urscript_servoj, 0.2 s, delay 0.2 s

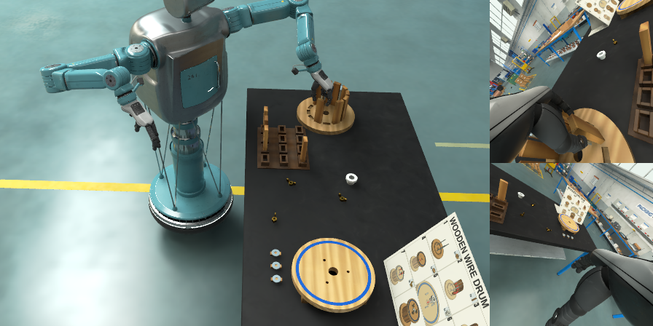R joints 93 107 -64 133 -92 72 -151, 358 -419 1103, 0 0 -100, 100 0 0, 96, tips 15 -12 123, 21 106 124, 4 106 125. L joints 119 63 -122 112 58 -59 73, 533 334 982, 0 0 -100, -98 -21 0, 27, tips 15 -17 125, 15 -76 125, 6 -43 69. Torso joints 305. Base. Camera 1451 -1032 2157, -51 51 -69, 69 72 2
servoj([1.6224, 1.8604, -1.1256, 2.3170, -1.6023, 1.2550, -2.6348]) # right
rq_move(0) # right
set_thumb([0.015, -0.012, 0.123]) # right
set_index([0.021, 0.106, 0.124]) # right
set_middle([0.004, 0.106, 0.125]) # right
servoj([2.0761, 1.0992, -2.1272, 1.9507, 1.0163, -1.0301, 1.2664]) # left
rq_move(182) # left
set_thumb([0.015, -0.017, 0.125]) # left
set_index([0.015, -0.076, 0.125]) # left
set_middle([0.006, -0.043, 0.069]) # left
set_torso([0.305])
set_base([0.000, 0.000, 0.0000])

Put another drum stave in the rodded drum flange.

servoj([2.0879, 1.1019, -2.1206, 1.9529, 1.0315, -1.0412, 1.2545]) # left
rq_move(179) # left
set_index([0.015, -0.077, 0.125]) # left
set_middle([0.006, -0.043, 0.074]) # left
